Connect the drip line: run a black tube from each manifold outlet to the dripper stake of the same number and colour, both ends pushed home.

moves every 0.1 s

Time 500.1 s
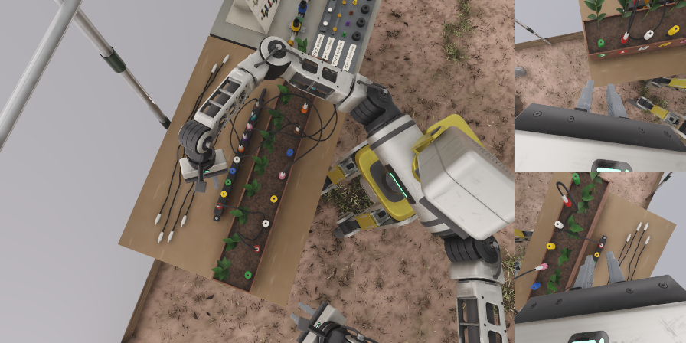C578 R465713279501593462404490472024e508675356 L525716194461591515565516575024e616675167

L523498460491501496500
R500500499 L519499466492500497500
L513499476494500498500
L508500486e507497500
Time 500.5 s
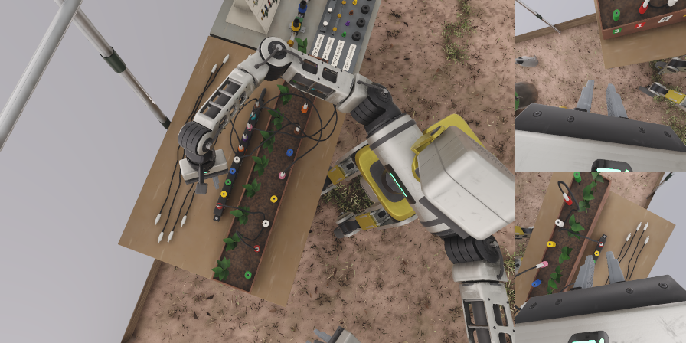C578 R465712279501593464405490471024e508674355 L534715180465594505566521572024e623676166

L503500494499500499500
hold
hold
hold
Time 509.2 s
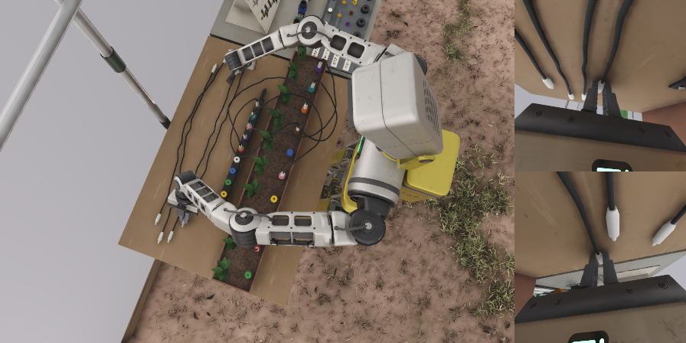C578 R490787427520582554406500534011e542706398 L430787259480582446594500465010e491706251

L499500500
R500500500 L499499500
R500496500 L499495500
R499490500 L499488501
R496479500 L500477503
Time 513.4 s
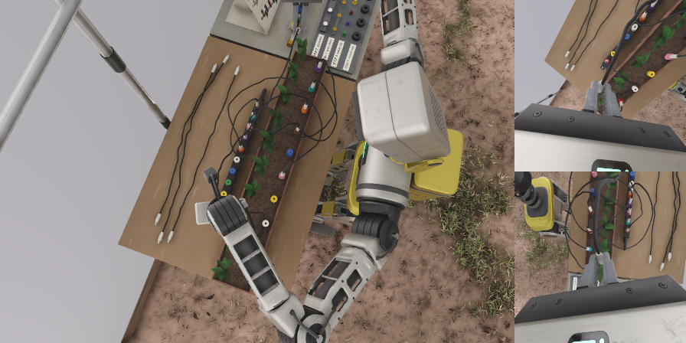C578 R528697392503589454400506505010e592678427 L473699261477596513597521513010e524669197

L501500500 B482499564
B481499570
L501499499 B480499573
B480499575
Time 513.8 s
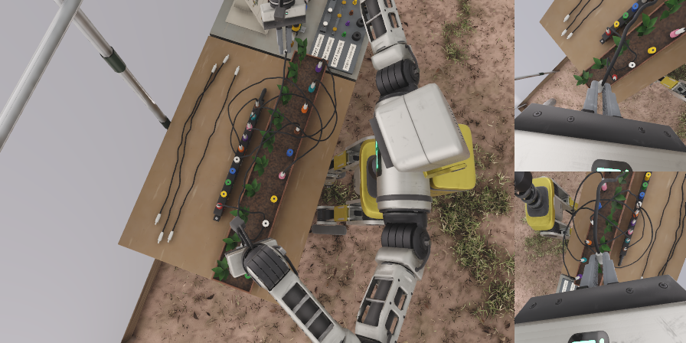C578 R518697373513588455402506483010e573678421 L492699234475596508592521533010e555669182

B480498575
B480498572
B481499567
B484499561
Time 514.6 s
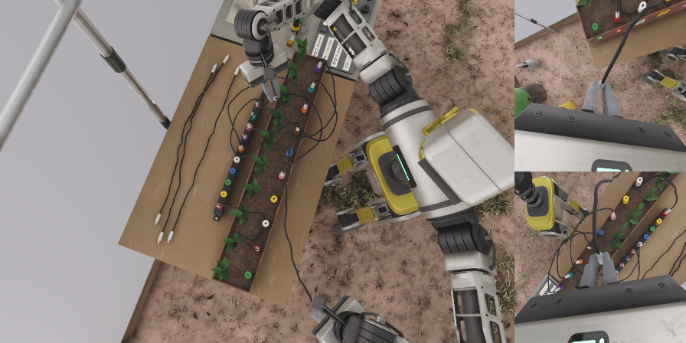C578 R511697339528589463414506449010e545678403 L535699199473596499574521564011e613669174

L498500501
R499501501
hold
hold
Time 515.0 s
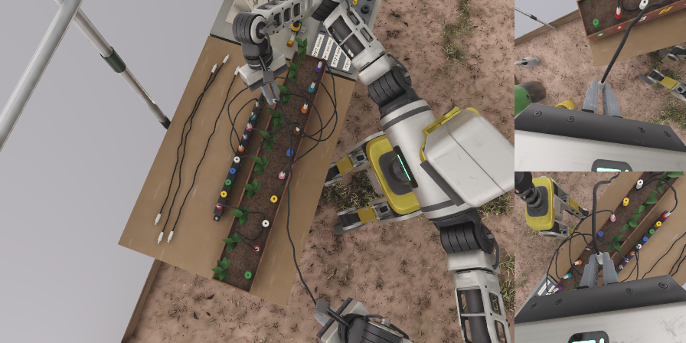C578 R510698338528588463415505448010e544678402 L536699199474596499573521564011e614669174

hold
hold
hold
hold
R499502498498501500500 L498502507501500501500
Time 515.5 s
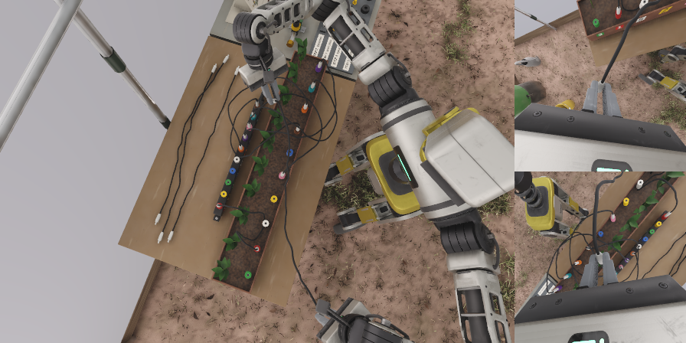C578 R510697338528588463415506448010e544678402 L536699199473596499573521564011e614669174

R497505496495501500500 L494504517502500502500
R495510493490502500500 L489507530504500504500
R494514490486503499500 L486510540506500506500
R493517488484504499500 L485511546508500507500
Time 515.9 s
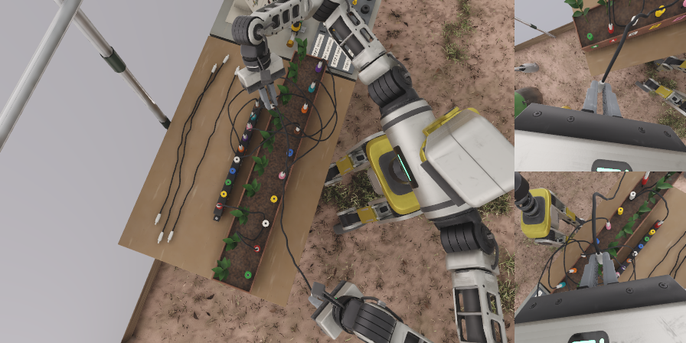C578 R508702335527582450413499450010e546682405 L532702211468595504572522566011e611669175

R492518486482504499500 L484511549509500507500e485498505
R491518486481504499500 L484511550510500508500
R491518485482505499500 L485511551511499508500
R489517483482505499500 L486510551513499508500
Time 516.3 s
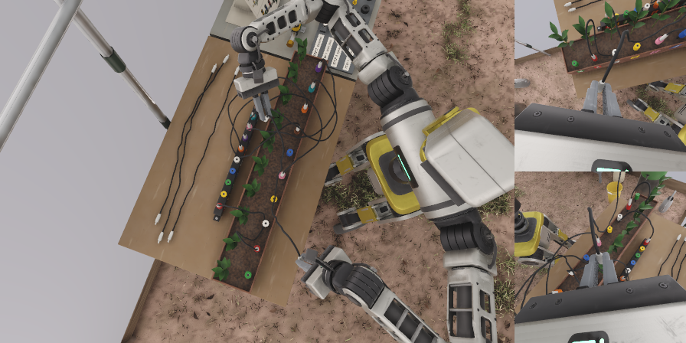C578 R505710328525565428410488458010e549688408 L526707233458589517569520570011e603669177

R485515480482506499500 L486509550514500509500
R479511474483507498500 L486510550514500509500e482504507
R473507468485508497500 L487510550514499509500
R468505464485509496500 L487512548514499509500
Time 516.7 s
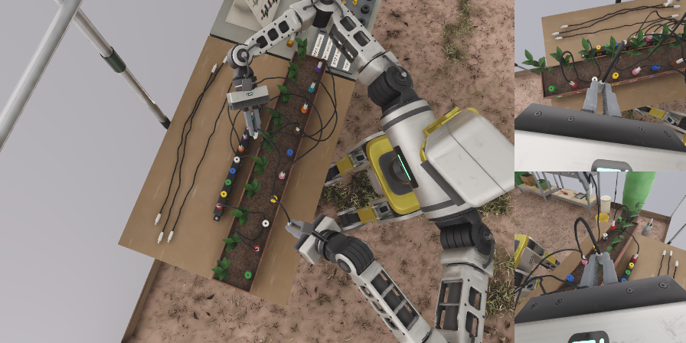C578 R496715317518544412406481471010e545691406 L520712255446577534566514574011e594671181

R466503462485509495500e477503480 L486516544513500508500
R466504462486510495500e474504476 L486526535512500507500
R467506463489510495500 L487536525512499505500
R471514466494508495500 L488543515511499504500
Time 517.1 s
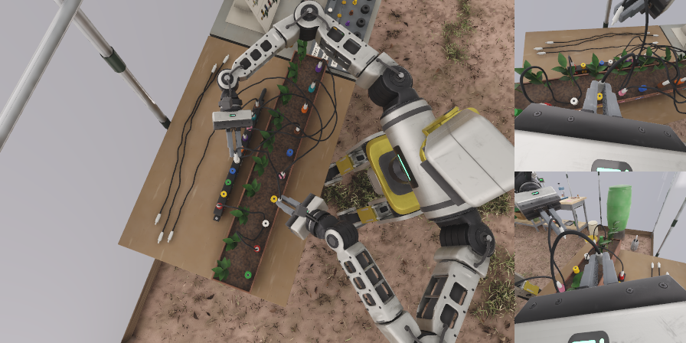C578 R481717301507524403402485489010e534693396 L514723272439564547565505576011e584680184

R475523470500507496500 L489546509509500503500
R481533475508505496500 L492542505506500502500e494537501
R485541479514504495500 L495535502503499501500e497527502
R486545481517504496500 L498524501e499519501
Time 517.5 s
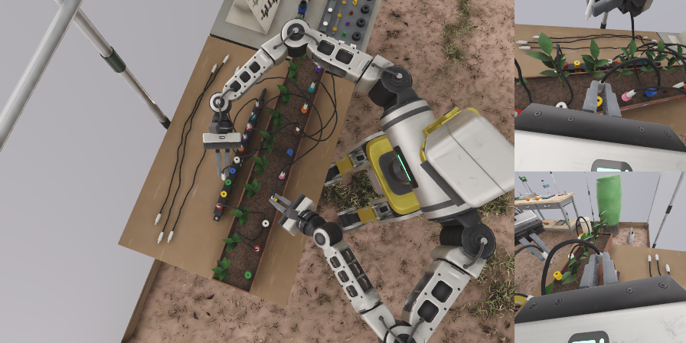C578 R471731289502533405400492496010e526696384 L510741275437557553564500577011e581697185

R487547482518503496500 L500515500500500500500
R489545484516503496500 L500507499
R491544487513503497500 L500504499
R494537492508502498500
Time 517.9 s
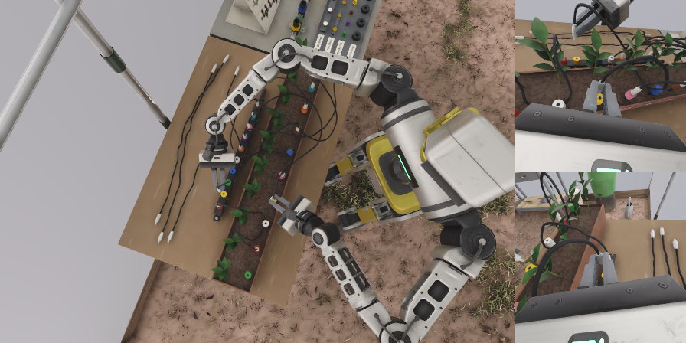C578 R466752282500554416400499499010e520697370 L510745275437557553564500577011e581700185

R497529496505501499500
R499519498
R500511499
R499505500
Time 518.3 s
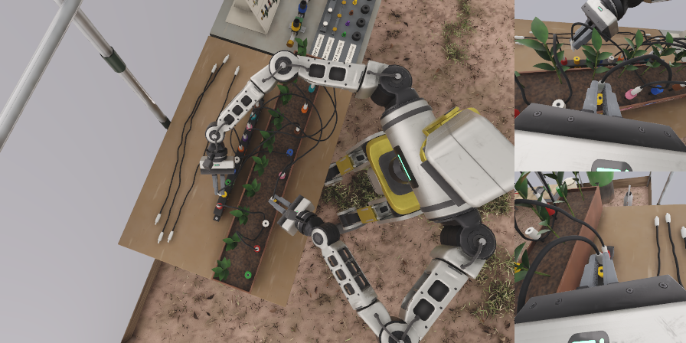C578 R465761281500558418400500500010e519702365 L510745275437557553564500577011e581700185

R499502500
hold
hold
R501500500
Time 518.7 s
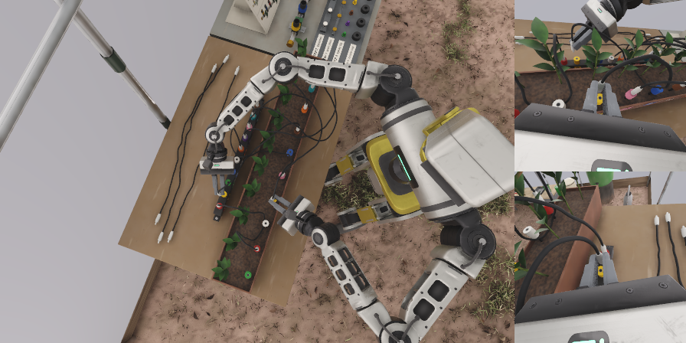C578 R465762281500557418400500500010e519702365 L510745275437557553564500577011e581700185

hold
R501501501 L500501501
R503507502 L503507502
R506514504e501504503 L506513503501500501500
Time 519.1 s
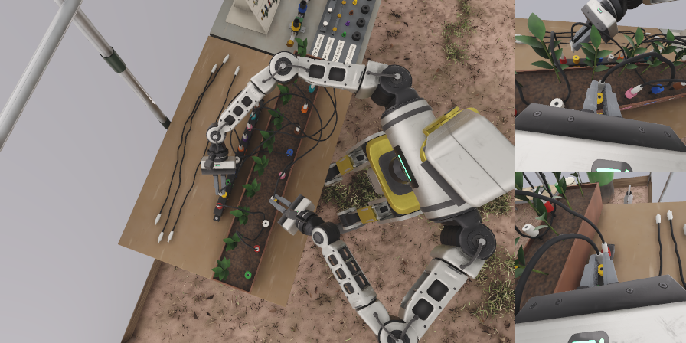C578 R466764281500557418400500500010e519703366 L511747275437557553564500577011e581701185

R506514504499500500500e501505503 L506513503
R503510502 L503510502
R501510501 L501509501
R500512500 L500511500
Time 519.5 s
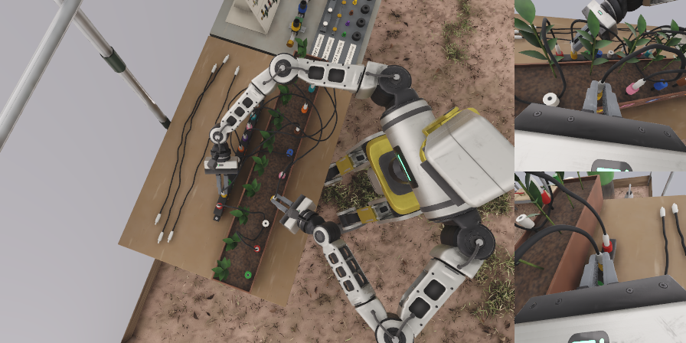C578 R467768282500556417400499500010e519705366 L512752276436556553564500577011e582707185

R500518500502500500500 L500516500499500498500
R501527501505500500500 L500523499497500496500
R501528500506500499500 L500524499e495502505
R501529501 L500525499497500494500e495503505
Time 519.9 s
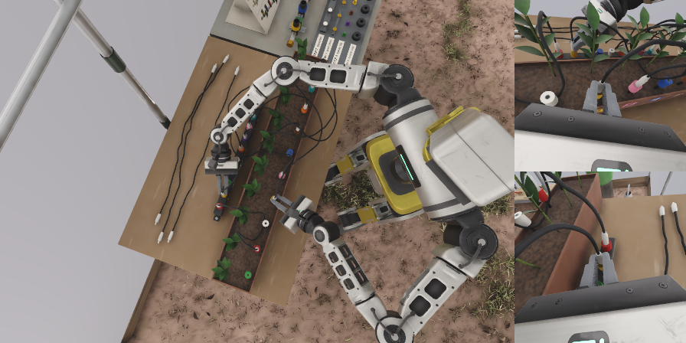C578 R467770282499557418400499500010e519707365 L512754276436556553564502576010e582709186

R501529501506499499500 Le496501503
hold
hold
R501523501 L500519499498499495500
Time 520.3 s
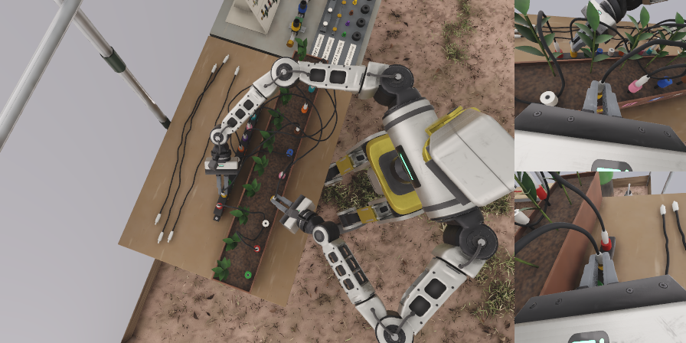C578 R467771282499557418400498500011e519708364 L512754276436556553565501576010e582709186

R501512500503500499500 L500509499500499497500
R501501500500500499500 L500499499501500498500
R501498500 L500496500
hold
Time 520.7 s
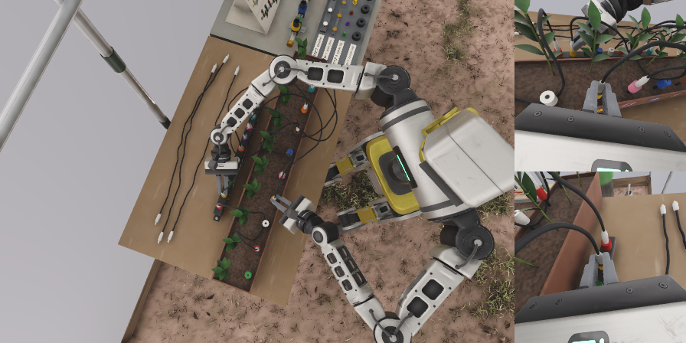C578 R467771282499557418400499500011e520707366 L512754276437557553564499576010e583709185

L500496500500500501500
hold
hold
R501499500500500500500 L501499500500500500500
hold
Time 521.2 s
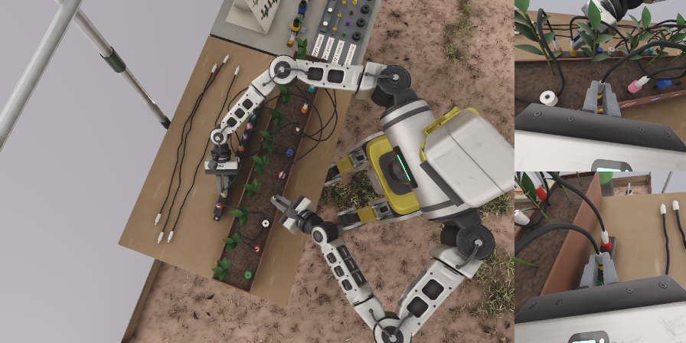C578 R467771282499557418400499500011e520707366 L512754276438557553564499576010e582708186

hold
hold
L501500500500500500500
hold
hold
hold
R500499500500500500500
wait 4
R501500500500500500513 L501500500500500500514
hold
hold
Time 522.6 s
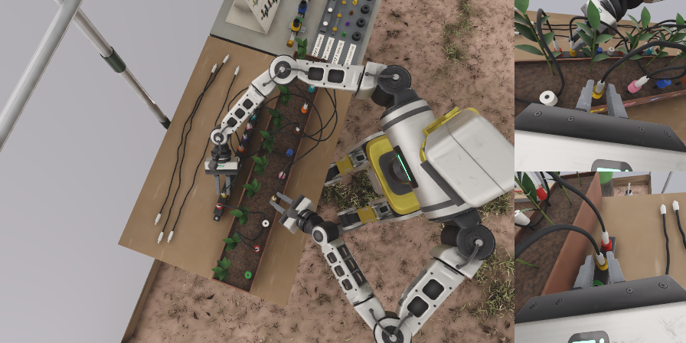C578 R467770282499557418400499500024e520706366 L513754276438557553564500576024e582708186

R500501501
hold
hold
R500498501 L500497499
R500494503 L502492497501500501500
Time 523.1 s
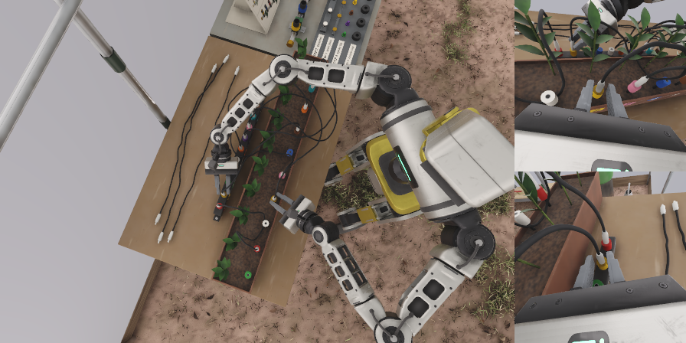C578 R467770283499557418400499500024e520706366 L513753276437557553564499577024e582708186

R501488507 L505486495500500502500
R501481511501499500500 L509480491499500501500
R501471512504498501500 L512473485496501500500
R502463511509498502500 L514467479492502499500e513459487
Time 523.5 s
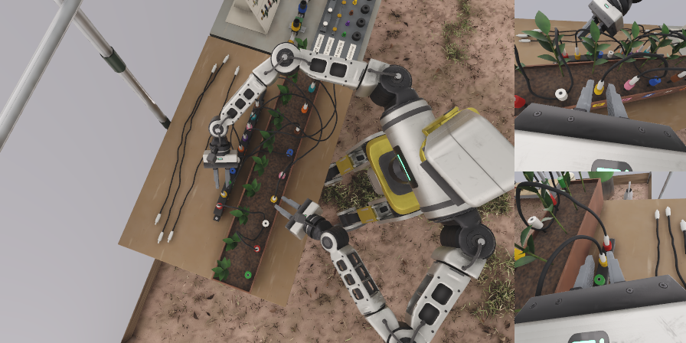C578 R468760287500561421400498498024e520700371 L517743270437559551565503576024e586702181

R503457509513498504500 L516464475488502499500e517450488
R503452509516497505500 L516461472486502499500
R504449509518496505500 L516460470484503499500
R504449508518496505500e507461495 L516459469484503499500
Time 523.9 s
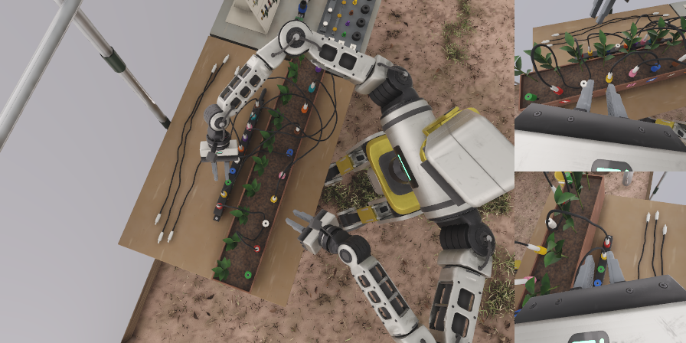C578 R470738291498578438401491492024e522678372 L524726258439569540568519571024e596681177

R503450508518497506500e508467494 L516461468485503498500
R503452509518497506500e506472490 L515466466485503497500
R502458511518496505500e506475488 L512474461487502496500
R499470516518496505500 L508483455490502495500
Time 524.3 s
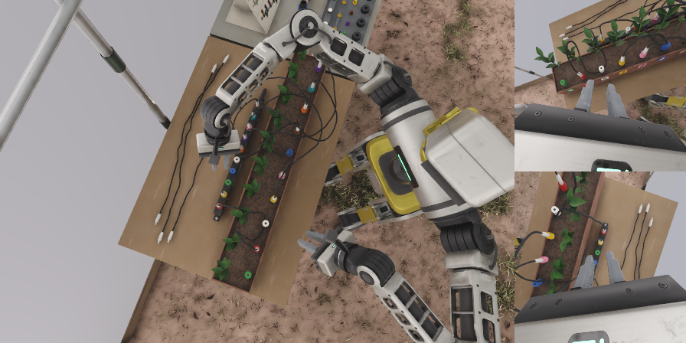C578 R471718296493592461402486484024e526665368 L530712242444578527571530563024e608672174

R496483521518496505500 L506491450491501494500
R495495525516496505500e502493496 L505496448492500493500
R495501523513496504500e501500501 L504498449493500493500
R496503518509498503500 L504499451493500493500
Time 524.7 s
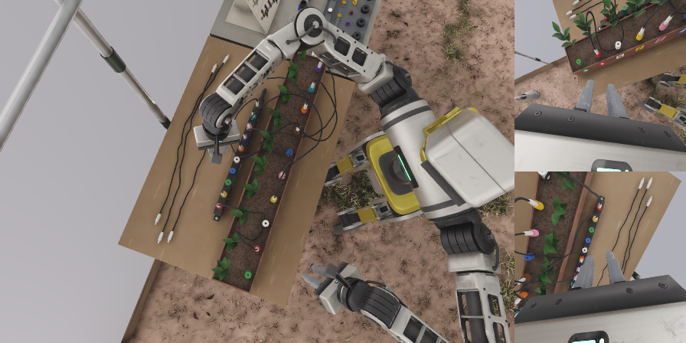C578 R469716306488598482404484475024e527661366 L532710219452586518575529559024e618675171

R497502510506499502500 L504499458494500494500
L503499471496500496500
L501500483498500497500
L500500493
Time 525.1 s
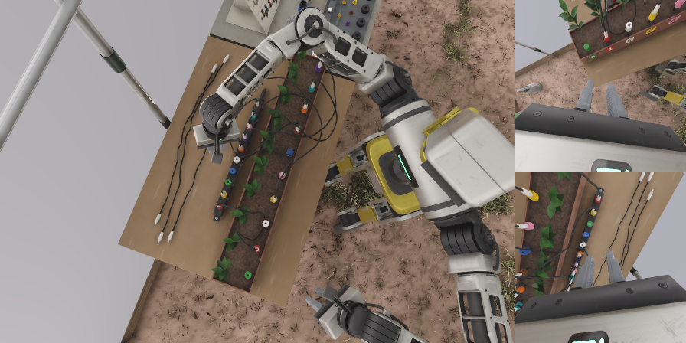C578 R468716308487598486405484474024e527661366 L533710207458590514577527558024e621676170

hold
hold
B501500498
B503500490
B506500478
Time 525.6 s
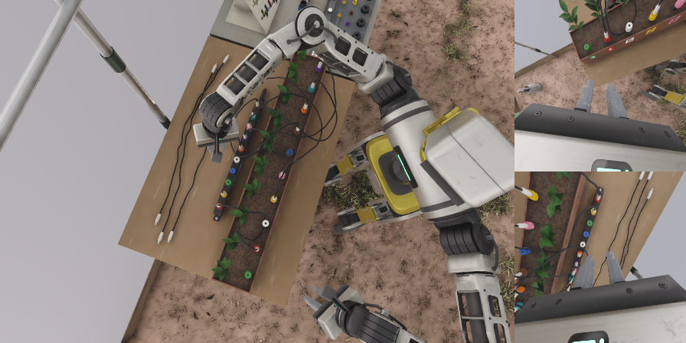C578 R468716309487598486404484475024e527661367 L532710208458590514577527557024e618676170

R500501502 B510500465
L499500501 B513499454
B516499445
R499500501 L499500501 B518499438
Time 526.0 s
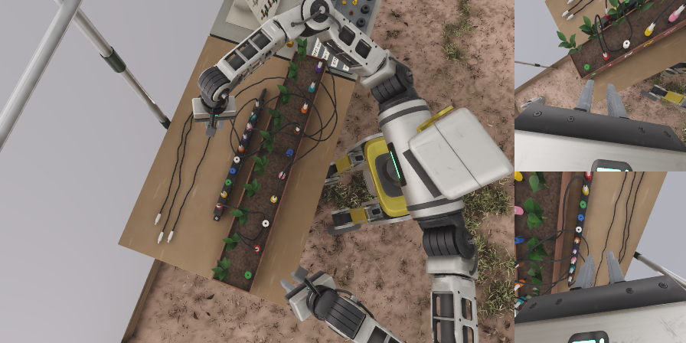C578 R466717329485598488402484488024e532661378 L515710220460590520584527546024e596676170

B520499432
B521499427
L499500501 B521499425
L500500501 B521498425
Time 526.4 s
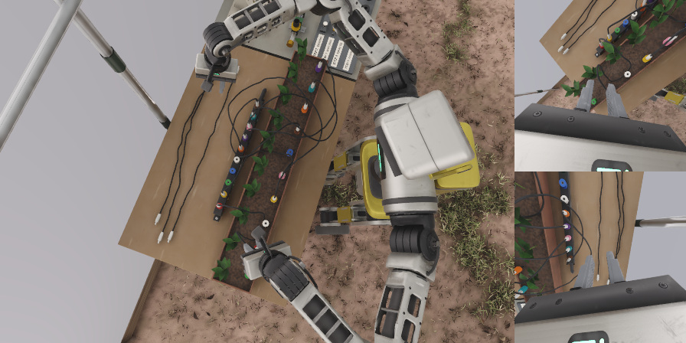C578 R467717360483598491402484510024e543661393 L491710243466590528593527526024e559676177

R501500500 B521498428
B520499432
B518499438
B515499446
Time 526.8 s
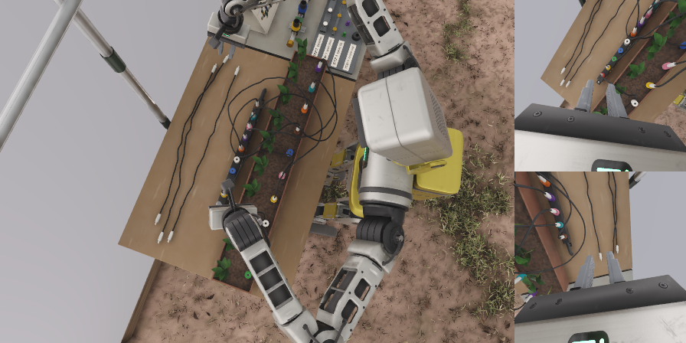C578 R475717389481598495406484531024e556661406 L474710270472590535596527506024e526676191

B512499455
B509500466
R499500499 L500500498 B506500478
L500500498 B503500490
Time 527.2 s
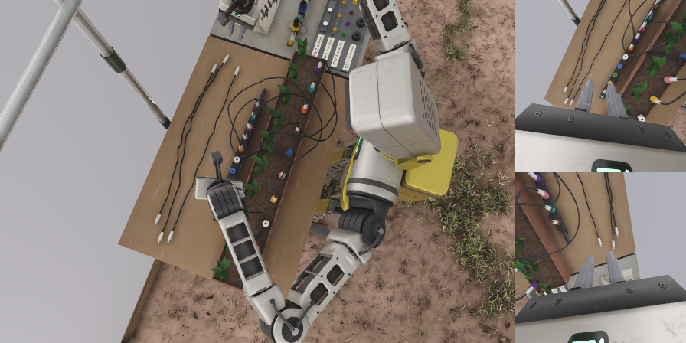C578 R481717404481598497410484541024e564661411 L467710285476590537596527496024e511676201

R499499498 L501500498
hold
hold
hold
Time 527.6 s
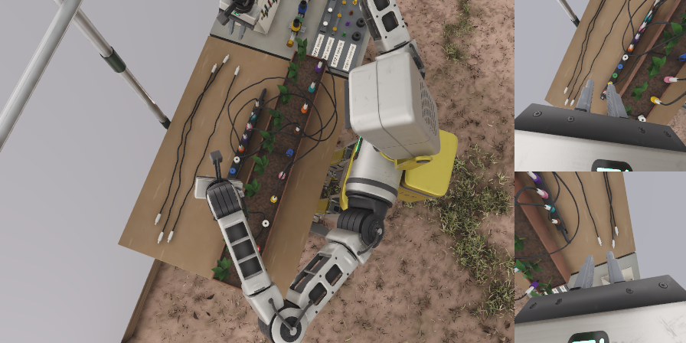C578 R481716403481598497410484541024e564661411 L468710285476590538596527495024e511677201

R499503502502500499500 L495502497498500500500
R498507504505499498500e495504499 L488505492496501500500
R497513507509498497500e490507498 L478510485493502500500
R495519508513498496500e486506493 L470514480490503501500
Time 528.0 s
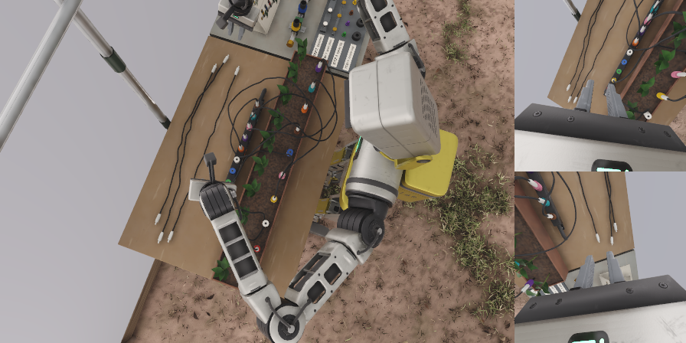C578 R481719405484599504409483539024e561662410 L462712281477592532596527492024e509676202

R494523508516497494500e481509490 L465518476487503500500
R494526506517497493500e478511488 L461519474486503500500
R494530504516497492500e477513486 L460520473485503499500
R495533503515497492500e476518486 L460521473485503499500
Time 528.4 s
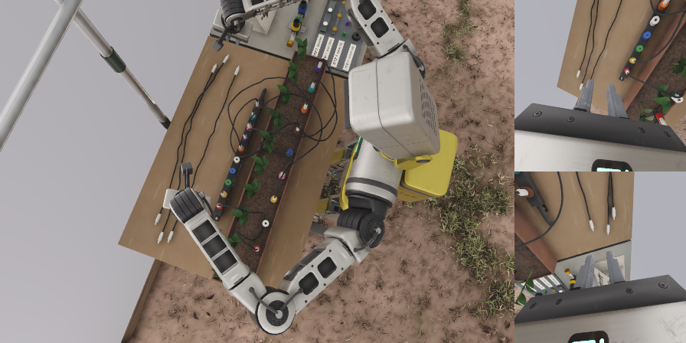C578 R478731408493596528406485531024e552667405 L446721270479597514595524482024e504676208

R496538503514496492500e477521486 L461522474485503499500
R498542504512496492500e478527488 L464525475484503499500
R500547505510496492500e480533490 L469530477484504500500
R500551506509496493500e483535490 L475536479484505501500
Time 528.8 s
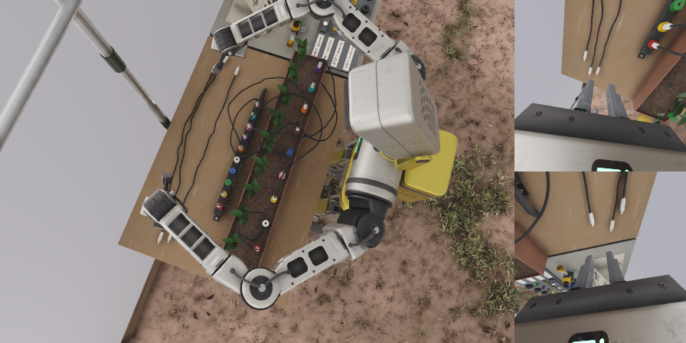C578 R477750410503589545403492523024e543679399 L430732259481598492595516472024e497678219

R500551506509497493500e485539488 L480542481483505501500
R501549505508497494500 L484547483483506502500
R501543504505497495500 L486549484483507502500
R500534503504498497500 L487548484483507502500
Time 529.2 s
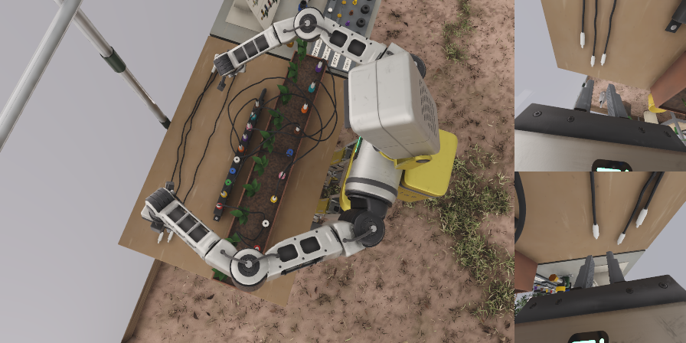C578 R477771412509583555402499518024e537695394 L422752251477592469591509460024e492685228

R500524501 L488546486484506502500
R500515500 L489545487486506501500
R500507500e501509501 L492539490490505501500
R500504500e503508503 L495532494493503501500
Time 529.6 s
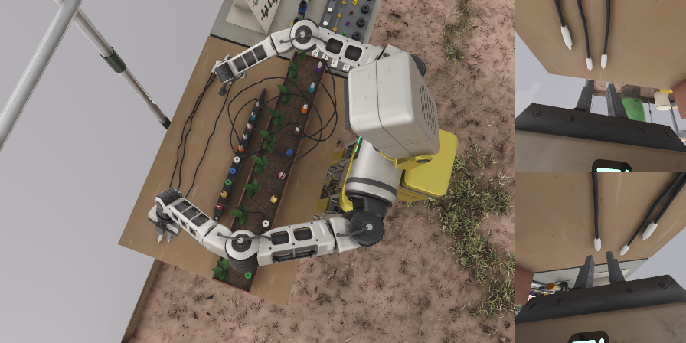C578 R477779412510582557401500517024e536701391 L417772245472584453587501451024e489697237

L498523497
L499514499
L500507500
L500503501
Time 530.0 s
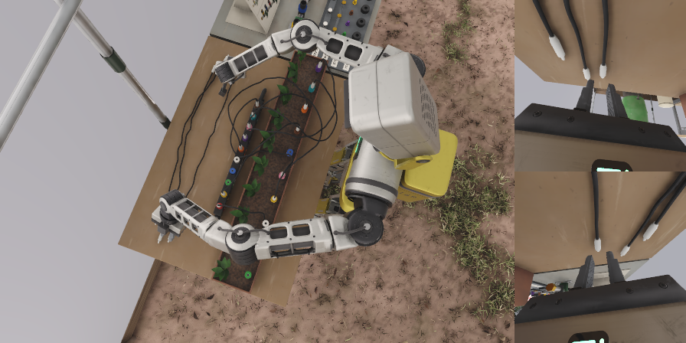C578 R477779413510582557401500517024e536702392 L417779244471582450587500450024e489702241

hold
L500500500
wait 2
R500502500500500500503 L500502500500500500503
R500504500 L500505500
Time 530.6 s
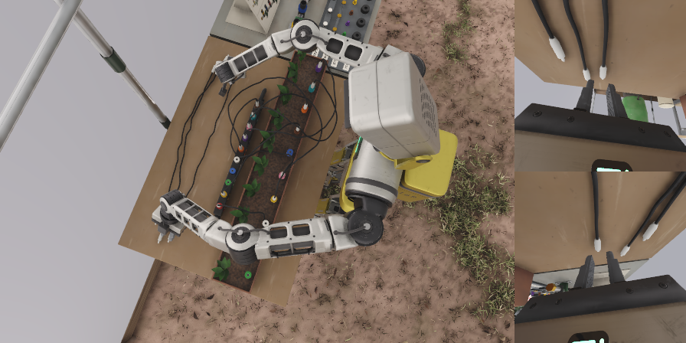C578 R477779413510582557401500517025e536702392 L417779245471582451587500450024e489702241

R501508500 L501509501
R500511500 L501511501
R500513500 L501513501
R500513501 L500512501
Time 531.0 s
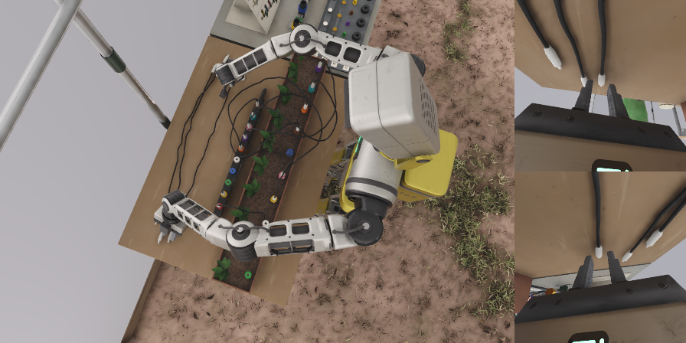C578 R478784413510582557401500517027e535705390 L417784245471582450587500450027e489705243

R500509501 L500510501
R501506500 L500506501
hold
R500501500
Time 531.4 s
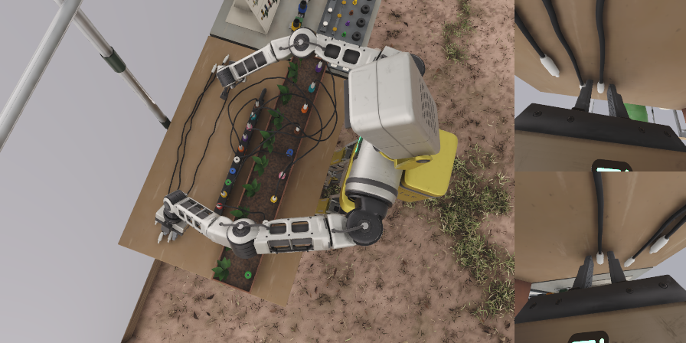C578 R478787413510582557401500517027e535708389 L417787245471582451587500450027e490708244

hold
hold
R499500500500500500473 L500501500500500499473
hold
hold
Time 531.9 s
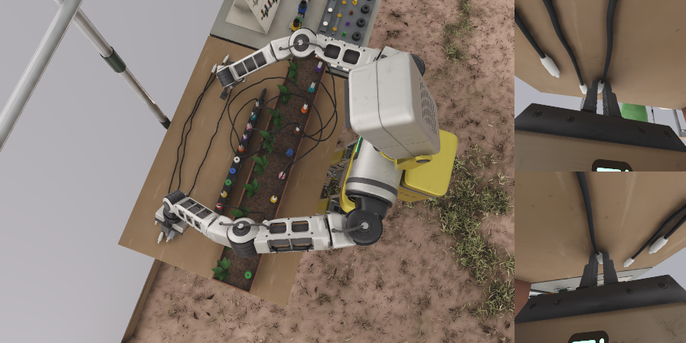C578 R478787413510582557401500517011e535708389 L417787245472582451587500450011e490708245

hold
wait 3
R500499500 L500500499
R500495500 L500496500
R499489500 L500489500
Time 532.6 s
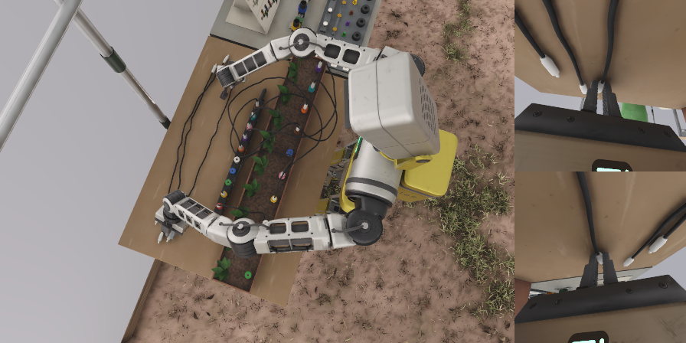C578 R477786413510582557401500517011e535707389 L417786245472582451587500450011e490707244

R499479499 L501479502
R499469498500500499500 L503470505
R501460497500499498500 L506462508501500500500
R505454497499498496500 L509456510504499498500
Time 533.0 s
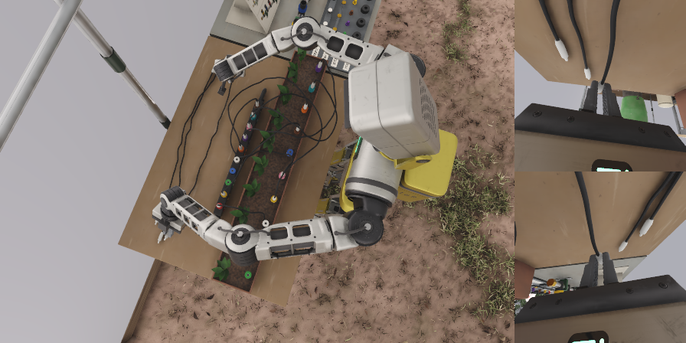C578 R477773412510582557401501516011e536698393 L418774248471582451587500450011e489698239

R509451499499498493500 L511452511508497496500
R513451501499496489500 L512451511511496494500
R517451504499495487500 L512452510514495493500e506473485
R519451505499495487500 L512453509515495493500
